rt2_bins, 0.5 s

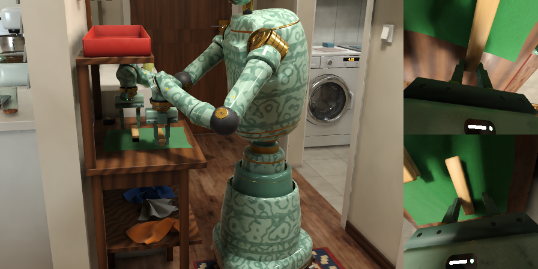R 555 -21 829, 0 1 -100, 100 0 0, 50. L 449 174 820, 1 0 -100, -100 -1 -1, 27. Base. Camera 572 1622 1324, -17 -93 -31, -98 18 0

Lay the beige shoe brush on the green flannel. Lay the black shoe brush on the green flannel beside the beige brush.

0 160 108 127 128 128 128 139 128 128 128 128 128 128 215 128 128 128
